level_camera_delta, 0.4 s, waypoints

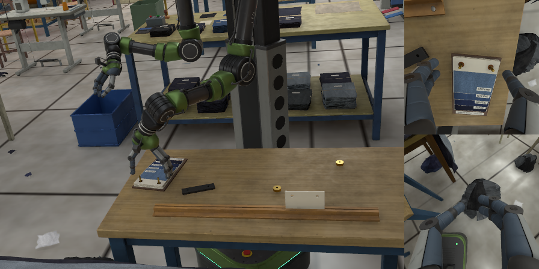R -505 638 1817, -47 74 -47, -70 0 71, 24, tips 0 -21 145, 12 20 147, -12 20 147. L -260 750 1307, -1 100 -9, -94 2 34, 117, tips 0 67 145, 12 -66 146, -12 -66 146. Base. Camera 1670, -5 44 90, 99 12 0

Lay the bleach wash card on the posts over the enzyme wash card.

R500500500500500500501t500500500i500500500m500500500 L609428461459496511499t500500500i500501500m500501500 B500500500
